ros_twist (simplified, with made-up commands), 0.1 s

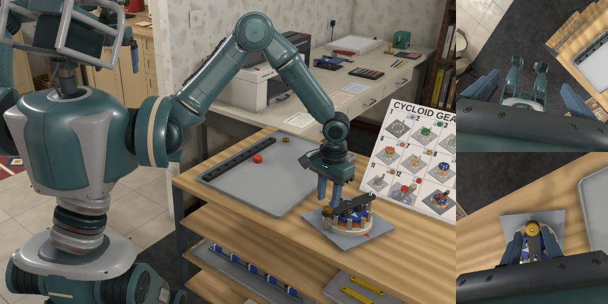R 137 -624 114, -1 0 -100, 66 75 0, 35. L 352 28 371, 0 0 -100, 0 -100 0, 110. Base. Camera -868 -559 780, 86 17 -47, 19 -98 -1

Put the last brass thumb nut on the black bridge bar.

right_twist: {linear: {x: -0.027, y: 0.041, z: 0.037}, angular: {x: -0.01, y: 0.00, z: 0.88}}
right_gripper: {position: 0.035}
left_twist: {linear: {x: 0.000, y: 0.000, z: 0.000}, angular: {x: 0.00, y: 0.00, z: 0.00}}
left_gripper: {position: 0.110}
cmd_vel: {linear: {x: 0.000, y: 0.000}, angular: {z: 0.00}}
